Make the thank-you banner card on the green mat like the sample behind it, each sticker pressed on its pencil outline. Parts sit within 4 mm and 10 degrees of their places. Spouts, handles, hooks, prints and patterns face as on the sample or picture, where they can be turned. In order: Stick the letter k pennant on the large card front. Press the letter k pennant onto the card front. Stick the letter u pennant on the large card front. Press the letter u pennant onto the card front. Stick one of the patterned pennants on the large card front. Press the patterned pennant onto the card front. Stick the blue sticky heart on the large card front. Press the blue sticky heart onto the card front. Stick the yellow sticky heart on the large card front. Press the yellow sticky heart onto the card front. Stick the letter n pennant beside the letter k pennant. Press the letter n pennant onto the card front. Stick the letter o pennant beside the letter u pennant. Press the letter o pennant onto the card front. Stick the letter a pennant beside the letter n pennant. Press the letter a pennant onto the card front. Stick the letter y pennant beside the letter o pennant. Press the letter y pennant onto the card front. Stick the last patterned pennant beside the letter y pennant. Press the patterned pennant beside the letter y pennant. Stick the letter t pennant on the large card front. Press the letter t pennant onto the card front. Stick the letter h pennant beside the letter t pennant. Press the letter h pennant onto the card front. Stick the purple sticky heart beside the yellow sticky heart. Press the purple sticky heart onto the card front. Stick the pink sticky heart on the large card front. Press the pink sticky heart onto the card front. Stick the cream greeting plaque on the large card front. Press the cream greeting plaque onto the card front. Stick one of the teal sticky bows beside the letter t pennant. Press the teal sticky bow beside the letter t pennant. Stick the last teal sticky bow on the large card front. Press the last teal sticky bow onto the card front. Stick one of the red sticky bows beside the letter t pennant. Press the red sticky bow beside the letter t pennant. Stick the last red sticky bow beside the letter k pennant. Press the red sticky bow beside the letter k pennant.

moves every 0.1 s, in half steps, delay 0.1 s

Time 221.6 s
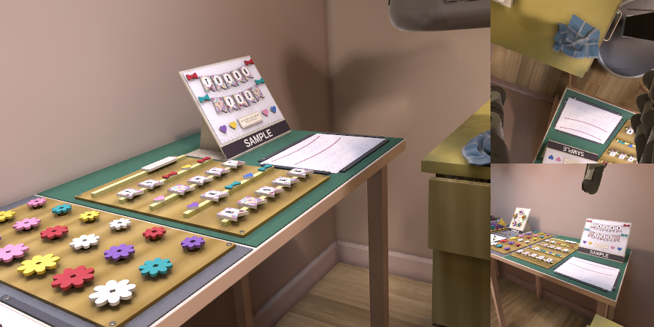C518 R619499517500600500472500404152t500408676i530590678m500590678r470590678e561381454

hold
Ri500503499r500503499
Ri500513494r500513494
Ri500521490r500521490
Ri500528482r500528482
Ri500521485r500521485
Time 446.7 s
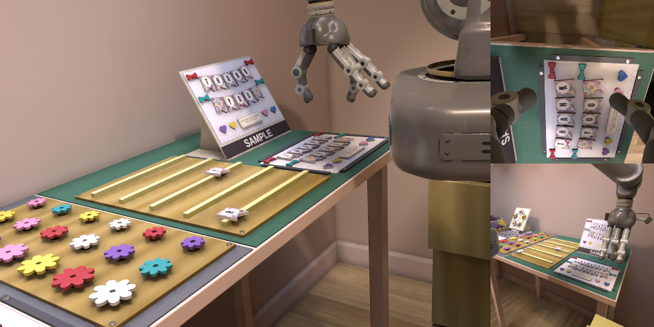C518 R545554545504600499581496441095t500441676i530624657m500559678r470618663e521439461

R530434457500502502500t500498499
R529448461500500502500
R520466472500500502500
R513482483
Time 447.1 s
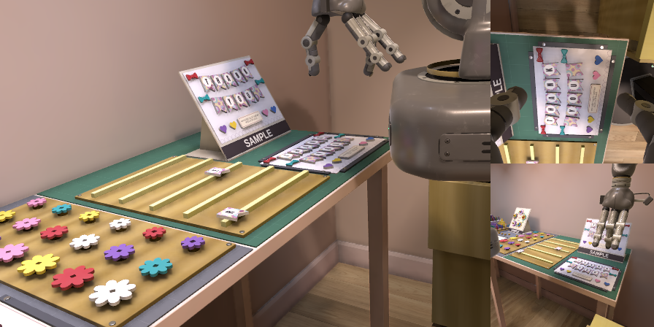C518 R551539536501600500581500441109t500433676i530624657m500565678r470616665e528427450

R505494492
Rr500506495
hold
hold
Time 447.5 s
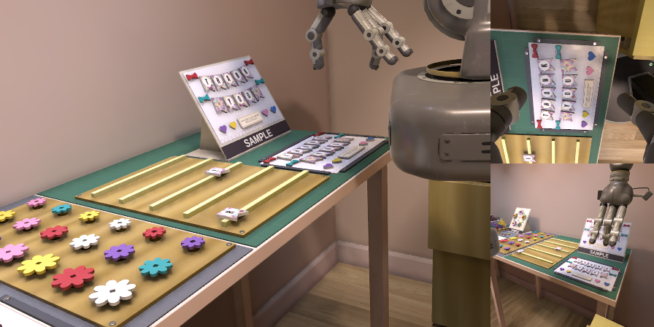C518 R553536533500600500581500441109t500433676i530624657m500565678r470616664e530424447

Rr500505496
Rr500505496
Rr500505496
Rr500504496
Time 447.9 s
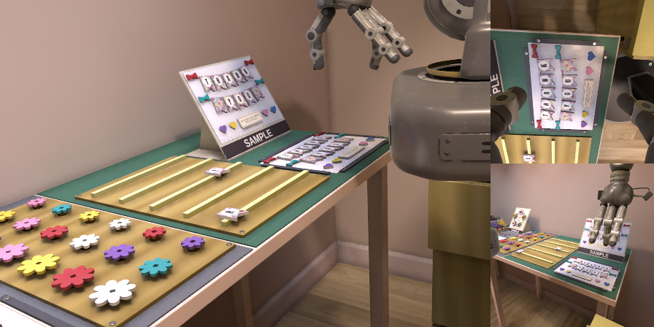C518 R553537533500600500581500441109t500433676i530624657m500565678r470620661e529424447

Rr500503497
hold
hold
hold
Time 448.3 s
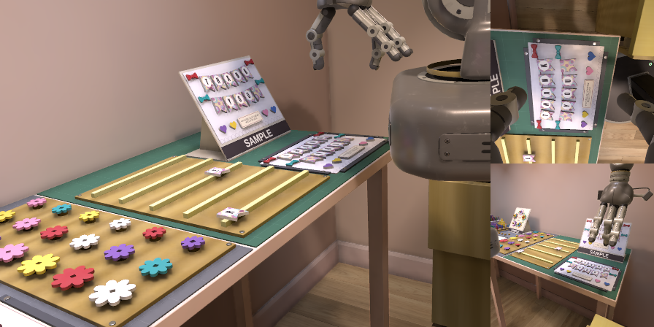C518 R553537533500600500581500441109t500433676i530624657m500565678r470624658e529424447

hold
hold
hold
hold
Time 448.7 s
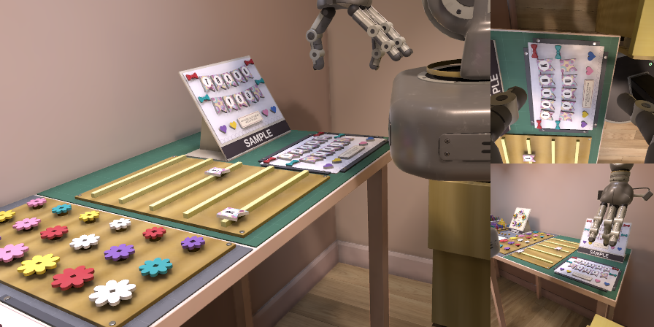C518 R553537533500600500581500441109t500433676i530624657m500565678r470624657e529424447

hold
hold
hold
hold
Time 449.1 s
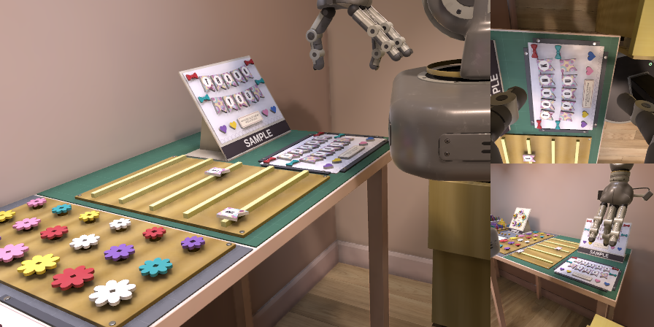C518 R553537533500600500581500441109t500433676i530624657m500565678r470624657e529424447

done
